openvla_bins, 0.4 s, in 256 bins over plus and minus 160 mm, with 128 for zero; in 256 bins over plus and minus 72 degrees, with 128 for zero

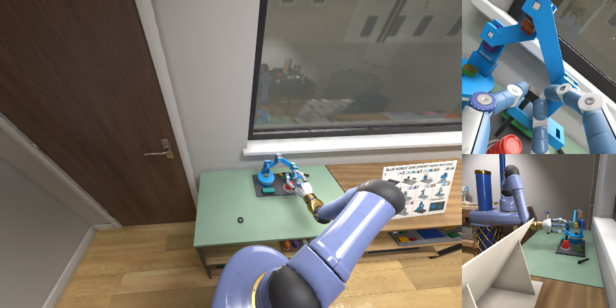R 349 118 882, -26 -64 72, 96 -27 11, 14, tips 0 -23 150, 14 8 147, -4 4 144. Base. Camera 1624, 0 -75 -66

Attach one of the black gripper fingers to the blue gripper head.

128 129 129 128 128 128 0 128 128 128 128 128 128 128 128 128 128 128 128
